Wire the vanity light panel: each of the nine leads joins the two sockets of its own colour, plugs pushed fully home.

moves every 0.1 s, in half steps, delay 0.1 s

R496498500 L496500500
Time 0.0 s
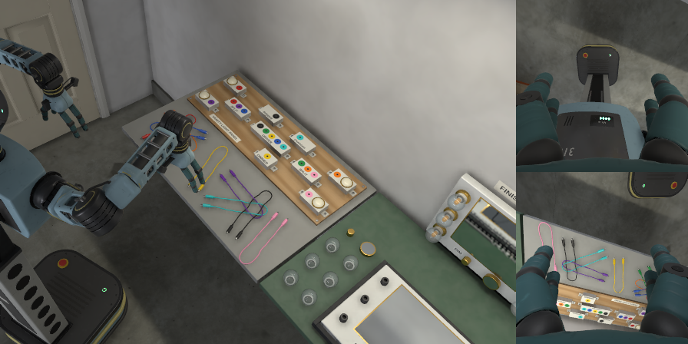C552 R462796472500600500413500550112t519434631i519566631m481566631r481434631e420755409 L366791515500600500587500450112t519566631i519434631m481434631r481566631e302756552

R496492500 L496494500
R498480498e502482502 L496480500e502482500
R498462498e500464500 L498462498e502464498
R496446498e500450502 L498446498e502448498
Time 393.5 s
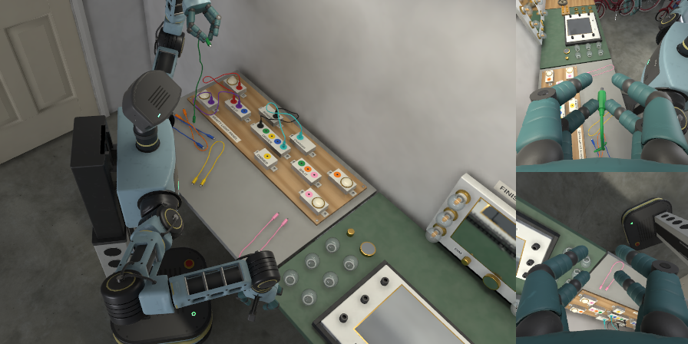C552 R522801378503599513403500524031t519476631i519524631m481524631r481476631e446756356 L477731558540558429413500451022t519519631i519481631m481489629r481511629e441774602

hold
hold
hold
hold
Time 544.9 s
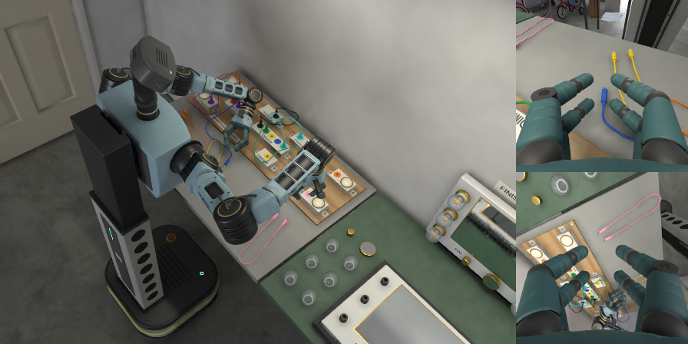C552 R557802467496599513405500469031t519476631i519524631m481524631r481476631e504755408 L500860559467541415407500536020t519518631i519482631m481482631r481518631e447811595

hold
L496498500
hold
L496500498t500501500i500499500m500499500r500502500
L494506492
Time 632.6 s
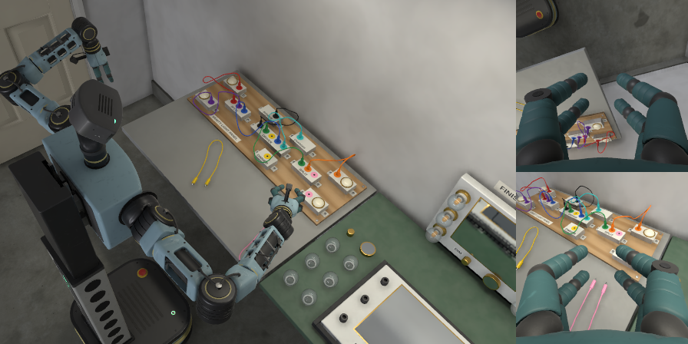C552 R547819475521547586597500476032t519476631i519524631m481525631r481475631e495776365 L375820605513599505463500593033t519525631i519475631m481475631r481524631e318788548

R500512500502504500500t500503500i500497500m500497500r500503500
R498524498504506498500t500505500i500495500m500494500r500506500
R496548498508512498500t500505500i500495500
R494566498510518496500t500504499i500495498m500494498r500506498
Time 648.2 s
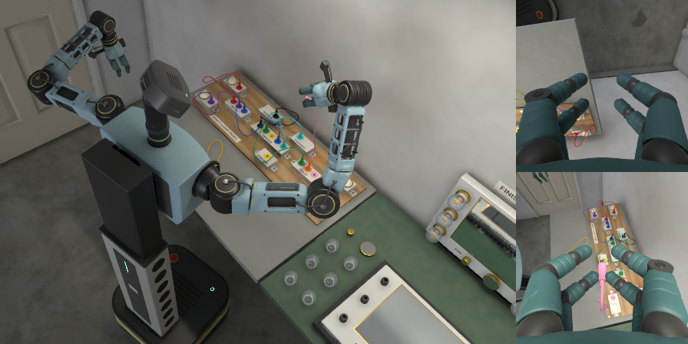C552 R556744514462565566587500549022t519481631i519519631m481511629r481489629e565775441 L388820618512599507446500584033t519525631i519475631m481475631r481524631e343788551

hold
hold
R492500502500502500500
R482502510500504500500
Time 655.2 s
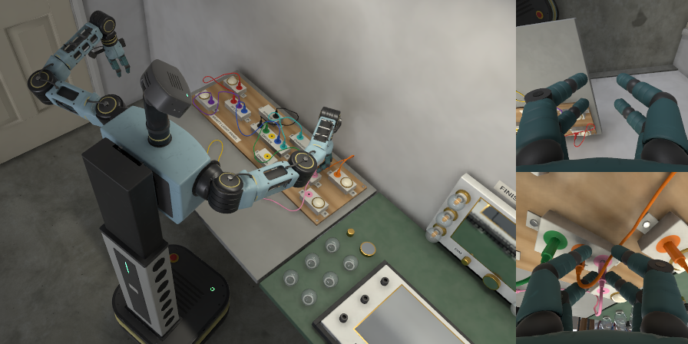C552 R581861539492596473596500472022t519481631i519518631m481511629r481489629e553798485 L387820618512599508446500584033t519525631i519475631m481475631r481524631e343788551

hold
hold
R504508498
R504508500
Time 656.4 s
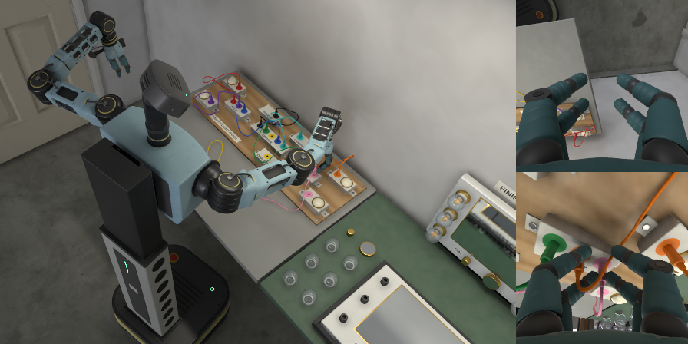C552 R582862539492596473596500472022t519481631i519518631m481511629r481489629e552798486 L387820618512599508446500584033t519525631i519475631m481475631r481524631e343788551

Rm500516503r500485502
R496494496i500503500m500507501r500493501
R498490496i500502501m500499500r500499500e502490498
R498484494r500503500
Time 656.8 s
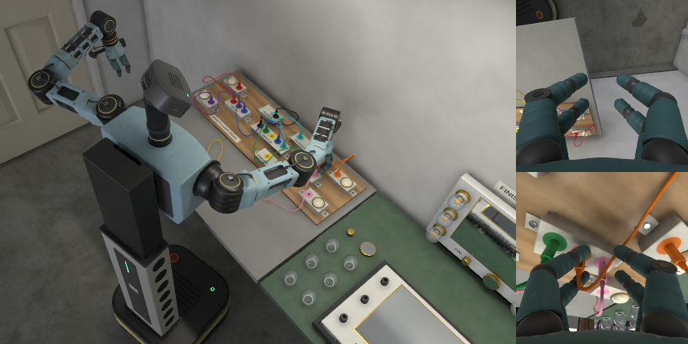C552 R582861539492596473596500472027t519479631i519522631m481525631r481476631e553799485 L388820618512599508446500584033t519525631i519475631m481475631r481524631e343788551

R500482494i500500501
R500482494i500499500
hold
hold
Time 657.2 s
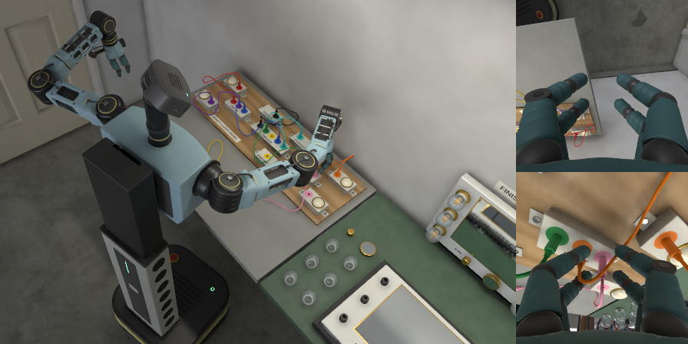C552 R582859539492596473596500472028t519479631i519523632m481522631r481478631e554797484 L387820618512599508446500584033t519525631i519475631m481475631r481524631e343788551

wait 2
Ri500499500m500488499r500512499
Rm500482494r500518494
Rm500482494r500518494
Rm500483493r500517493
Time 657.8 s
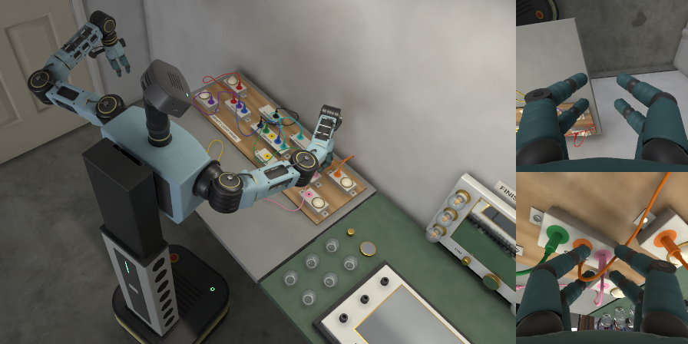C552 R581858539492596473596500472027t519479631i519522631m481514630r481486630e554796484 L387820618512599508446500584033t519525631i519475631m481475631r481524631e343788551

Rm500484492r500516492
Rm500484491r500516491
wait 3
R500500498
R500502500
R500508500
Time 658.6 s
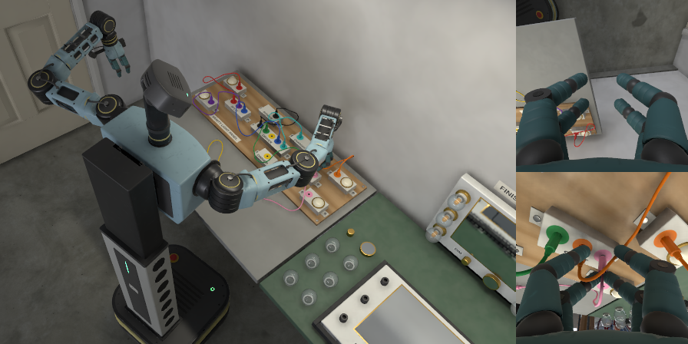C552 R581858539492596473596500472027t519479631i519522631m481509628r481492628e554797484 L387820618512599508446500584033t519525631i519475631m481475631r481524631e343788551

R500516498
R500522496
R502528496
R502530496
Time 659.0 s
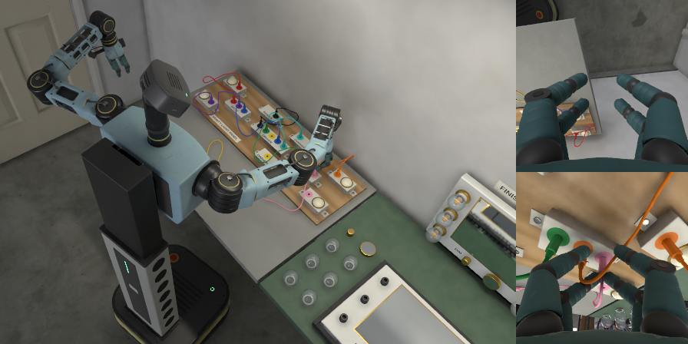C552 R581859539492596473596500472027t519479631i519522631m481509627r481492627e554797485 L387820618512599508446500584033t519525631i519475631m481475631r481524631e343788551

R502532496
R502528498
R502528498
R502528498
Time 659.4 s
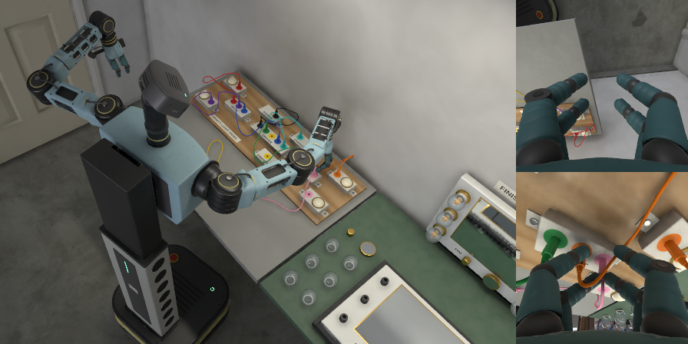C552 R581861539492596472596500472026t519479631i519521631m481509626r481492626e552798487 L387820617512599508446500584033t519525631i519475631m481475631r481524631e343788551

hold
hold
R502512498
R502498498
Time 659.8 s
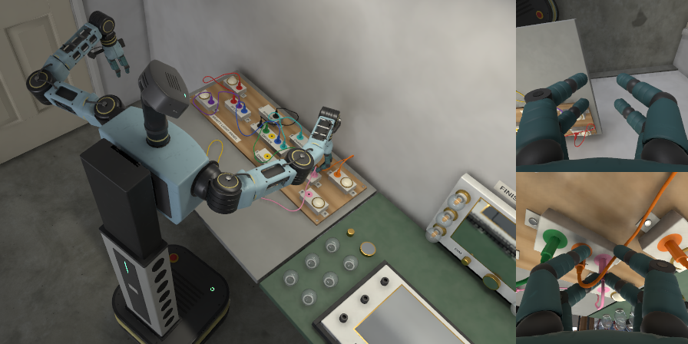C552 R581861539492596472596499472026t519479631i519521631m481509626r481493626e552798487 L387820617512599508446500584033t519525631i519475631m481475631r481524631e343788551

R500488498
R500480498
R498482498
hold
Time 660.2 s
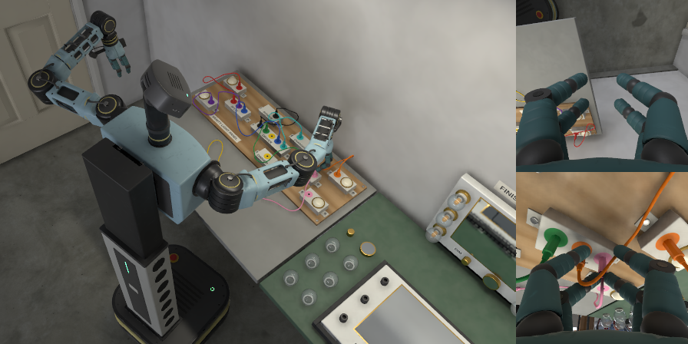C552 R582860539492596473596500472026t519479631i519521631m481509628r481492627e554797484 L388820618512599507446500584033t519525631i519475631m481475631r481524631e343788551

Rr500516491
hold
hold
hold
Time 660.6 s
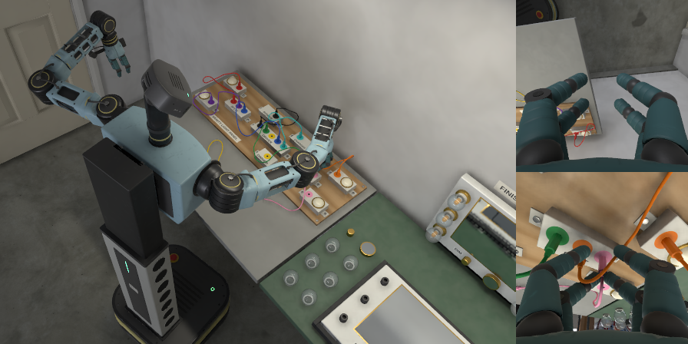C552 R581859539492596473596500472026t519479631i519521631m481509628r481492628e555797483 L388820618512599508446500584033t519525631i519475631m481475631r481524631e343788551

R498490498
hold
hold
R498492496
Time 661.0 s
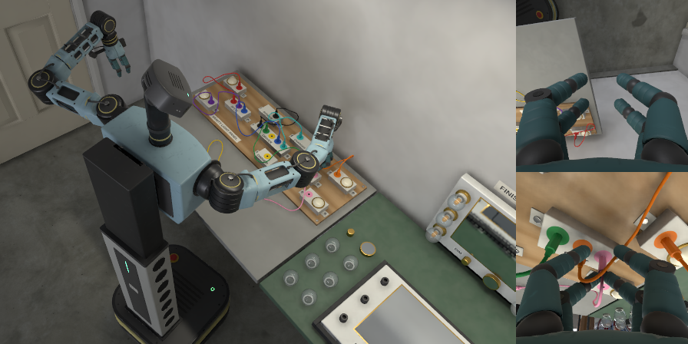C552 R581858539492596473596500472026t519479631i519521631m481509628r481492628e555797483 L388820618512599508446500584033t519525631i519475631m481475631r481524631e343788551

hold
hold
hold
hold
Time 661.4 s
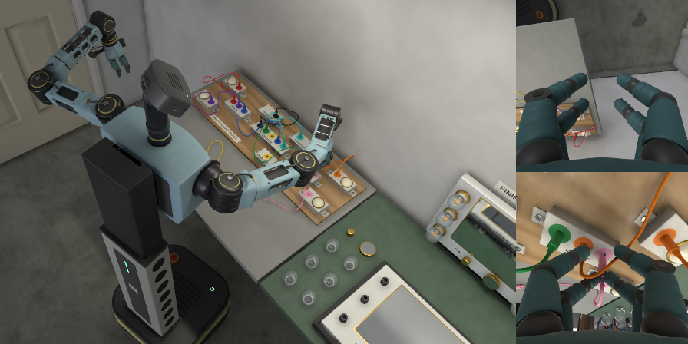C552 R581857539492596473596500472026t519479631i519521631m481509628r481492628e555796484 L387820618512599508446500584033t519525631i519475631m481475631r481524631e343788551

R500494496
R500490498
R500484498
R500482498
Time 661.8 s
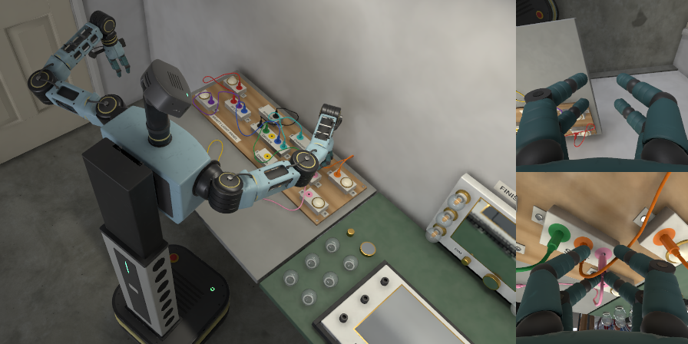C552 R581857539492596473596500472026t519479631i519521631m481509628r481492628e555796484 L387820618512599508446500584033t519525631i519475631m481475631r481524631e343788551

R500484496
R500488496
R500492496
hold
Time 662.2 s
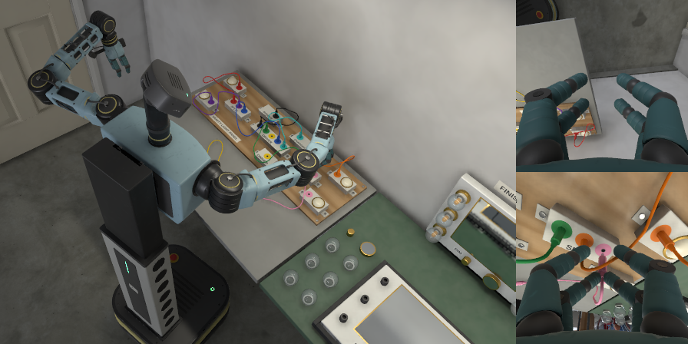C552 R581854539492596473596500472026t519479631i519521631m481509628r481492628e555795483 L387820618512599508446500584033t519525631i519475631m481475631r481524631e343788551

hold
hold
R498500498498500500500
R498502498496500500500
R500504498496500502500
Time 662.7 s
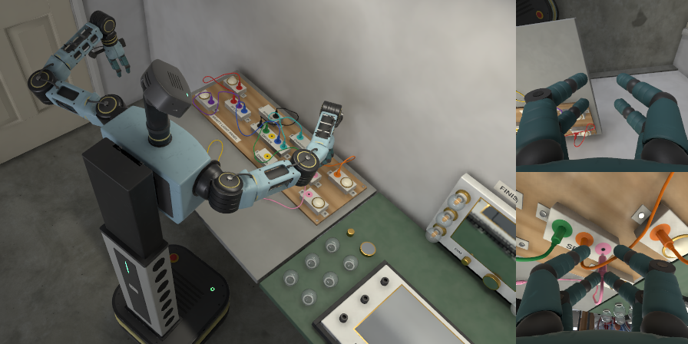C552 R581854539492596473596500472026t519479631i519521631m481509628r481492628e555795484 L387820618512599508446500584033t519525631i519475631m481475631r481524631e343788551

R500506500496500502500
R500508498
R500510496
R500510492
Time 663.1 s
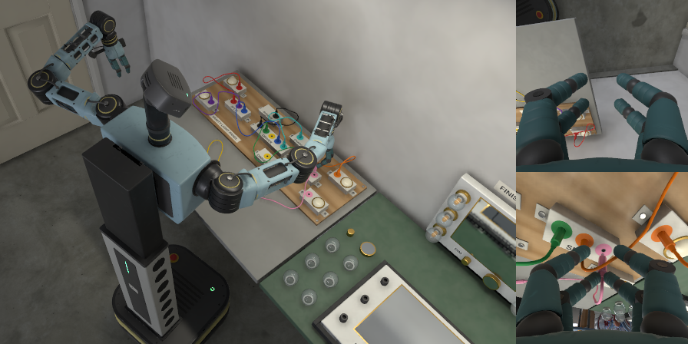C552 R581855539491595470596500472026t519479631i519521631m481509628r481492628e553795486 L387820618512599508446500584033t519525631i519475631m481475631r481524631e343788551

R500510492
R498508490
R498506492
R498506496
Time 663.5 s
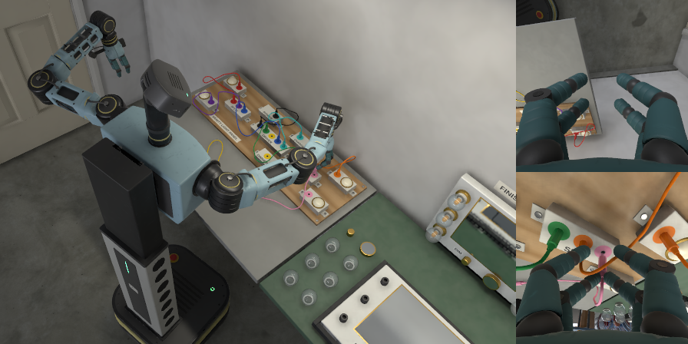C552 R581857538491595470596500472026t519479631i519521631m481509628r481492628e553796486 L387820618512599508446500584033t519525631i519475631m481475631r481524631e343788551

R500508500
R500512500
R500516498
hold
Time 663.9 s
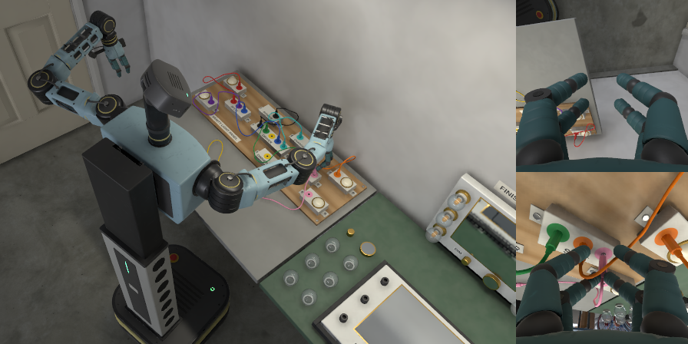C552 R581858539491595470596500472026t519479631i519521631m481509628r481492628e553797486 L387820618512599508446500584033t519525631i519475631m481475631r481524631e343788551

hold
hold
R504508498
R506510498
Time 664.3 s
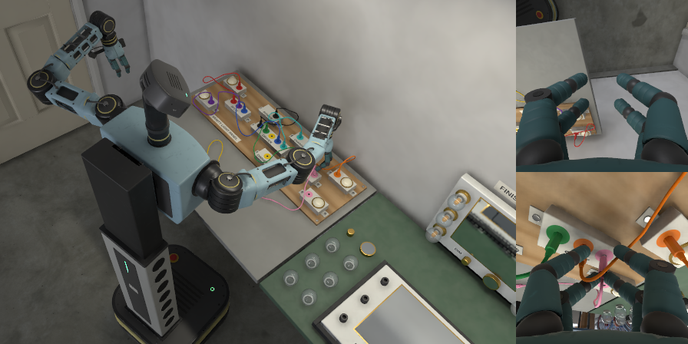C552 R581859539491595470596500472026t519479631i519521631m481509628r481492627e552797487 L387820618512599508446500584033t519525631i519475631m481475631r481524631e343788551

R506514498
R504520498
R502524498
R502528496
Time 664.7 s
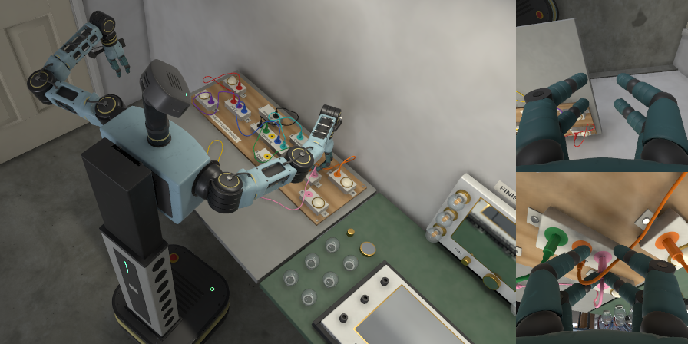C552 R581860539491595470596500472026t519479631i519521631m481509627r481492627e551798488 L387820618512599508446500584033t519525631i519475631m481475631r481524631e343788551

R502524496
R502528496
R504528498
R504528498
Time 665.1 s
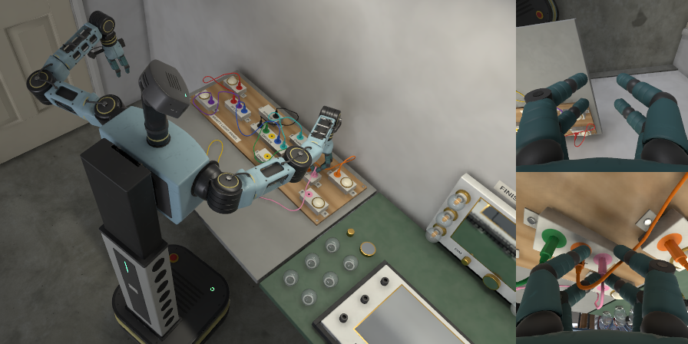C552 R581861538491595470596500472026t519479631i519521631m481509626r481492626e550798489 L387820617512599508446500584033t519525631i519475631m481475631r481524631e343788551

hold
hold
R502512500502500500500
R500498500
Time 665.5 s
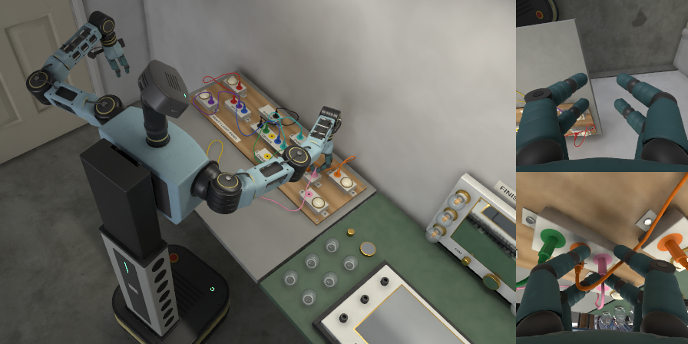C552 R581861538491595469596500472026t519479631i519521631m481509626r481492626e550798489 L387820617512599508446500584033t519525631i519475631m481475631r481524631e343788551

R500488500
R498482500
R498484498
R496486498
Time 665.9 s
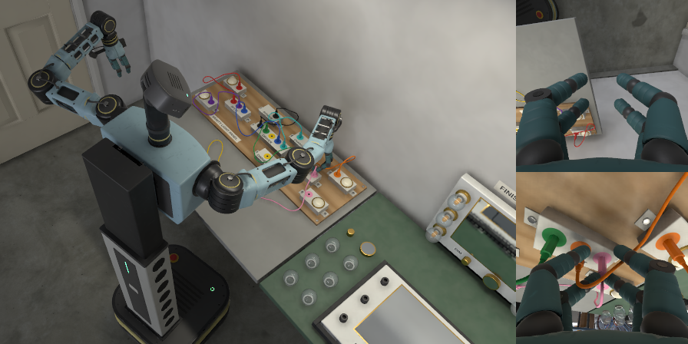C552 R582860539491595470596500472026t519479631i519521631m481509627r481492627e552798487 L388820618512599507446500584033t519525631i519475631m481475631r481524631e343788551

hold
hold
hold
hold
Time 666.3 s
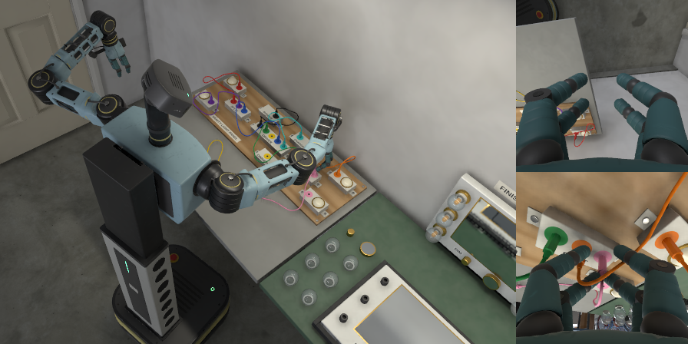C552 R581859539492595470596500472026t519479631i519521631m481509628r481492628e553797486 L388820618512599508446500584033t519525631i519475631m481475631r481524631e343788551

R498496496t500498500i500502499m500506501r500494501
Ri500502500m500519504r500480504
R496498494t500498500m500522504r500478504
R498500494i500501500m500514503r500485503
R500492494m500503500r500497500e502492498
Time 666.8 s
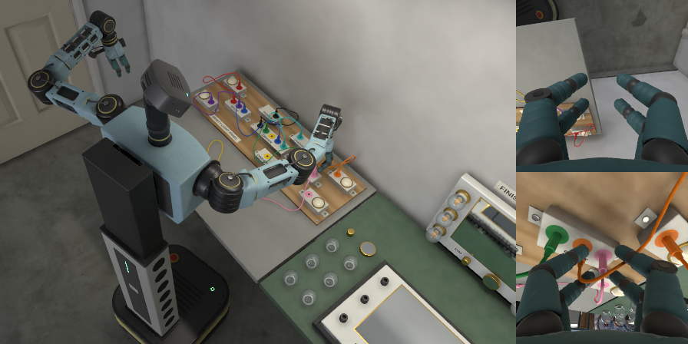C552 R581859538492595470596500472030t519477631i519523631m481525631r481475631e553797486 L387820618512599508446500584033t519525631i519475631m481475631r481524631e343788551

R500474496r500503500e506480498
R498446496502498500500m500497499e514470490
R496420494504496498500r500502500e520468480
R492402490510488498500e530464460
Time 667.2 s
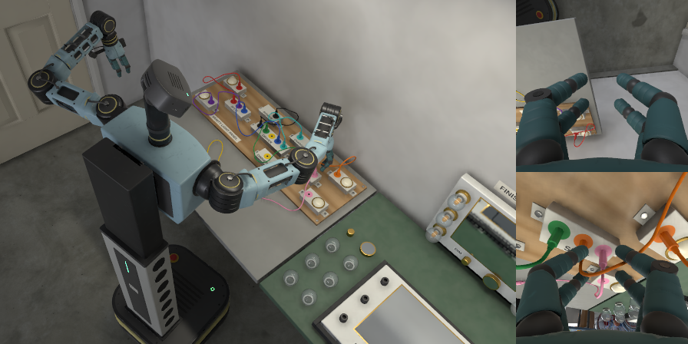C552 R581855538492595470596500473031t519477631i519523631m481525631r481475631e554795485 L388820618512599508446500584033t519525631i519475631m481475631r481524631e343788551

R486396484516482496500m500499500
R482414476522474496500
R478436474526470498500
R476462472528466500500
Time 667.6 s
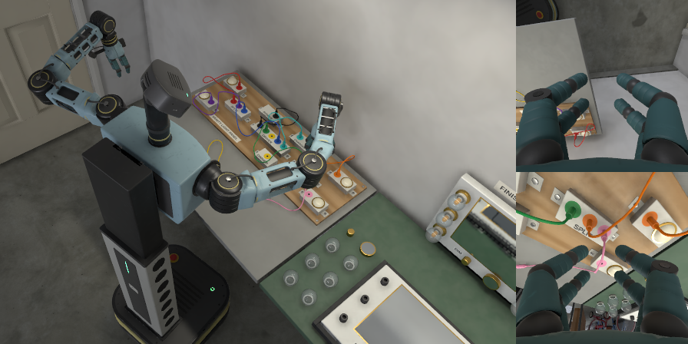C552 R579837536498598480599499484031t519477631i519523631m481524631r481476631e562788471 L387820618512599507446500584033t519525631i519475631m481475631r481524631e343788551

R476476474530466500500
R476484472530466502500
R476486472530466502500
R478486470528466504500
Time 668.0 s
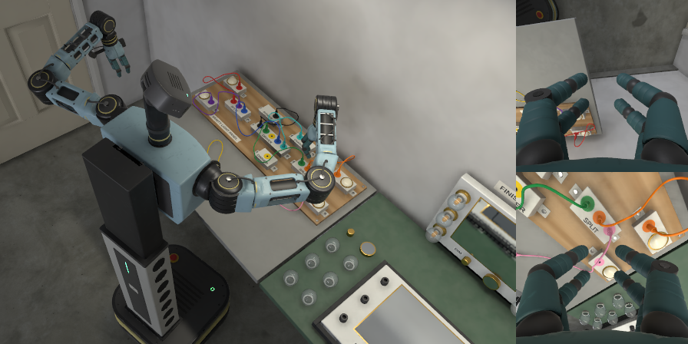C552 R575833533501600495600499502031t519477631i519523631m481524631r481476631e565789460 L387820618512599507446500584033t519525631i519475631m481475631r481524631e343788551

R478488470528468506500
R478488470528468508500
R476488472528466508500
R474490472528466510500
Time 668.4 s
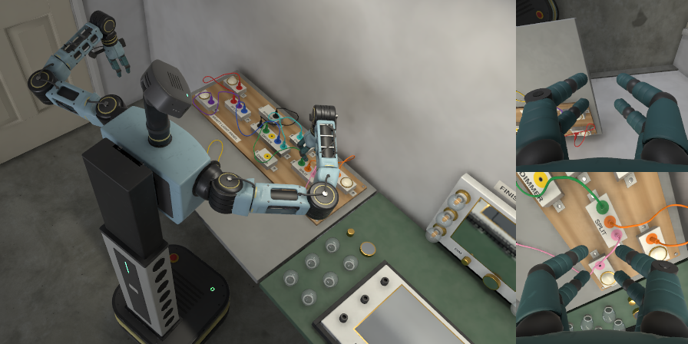C552 R571831529498599512598499521031t519477631i519523631m481524631r481476631e566789447 L387820618512599508446500584033t519525631i519475631m481475631r481524631e343788551

R470494472528466512500
R464496472528466514500
R458500472528466514500
R450502475526466516500
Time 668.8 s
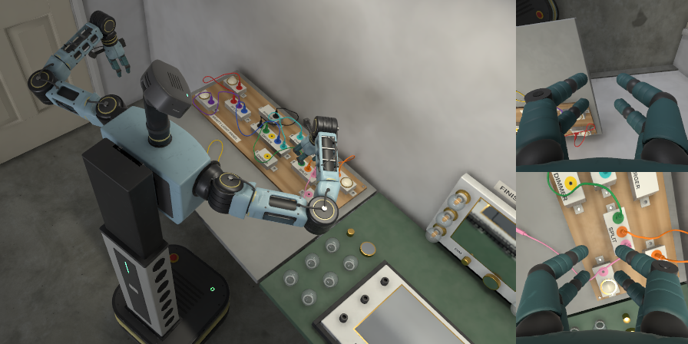C552 R565829524487595529590499543031t519477631i519523631m481524631r481476631e564789432 L388820618512599508446500584033t519525631i519475631m481475631r481524631e343788551

R444506475524466516500
R438508477524466518500
R432512477524466520500
R426516477522466522500
